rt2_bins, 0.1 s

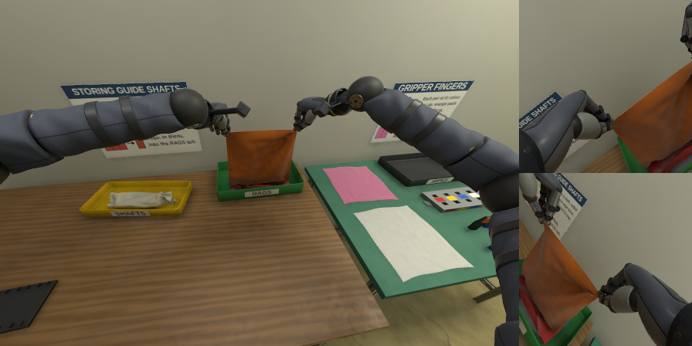R 685 -166 1140, 37 16 -92, 77 50 39, 0, tips 14 44 124, 22 52 126, 4 49 125, -12 47 122, -28 49 109. L 660 75 1141, 43 -10 -90, -90 5 -43, 0, tips 14 -43 125, 22 -50 126, 4 -47 124, -12 -47 122, -28 -49 109. Base. Head -3 38. Camera 136 -4 1379, 79 -4 -61, -5 -100 0

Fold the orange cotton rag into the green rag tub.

0 131 129 124 128 128 128 255 128 128 128 128 128 128 128 128 128 128 128 128 128 128 128 131 128 125 128 128 128 254 128 128 128 128 128 128 128 128 128 128 128 128 128 128 128 128 128 128 128 128
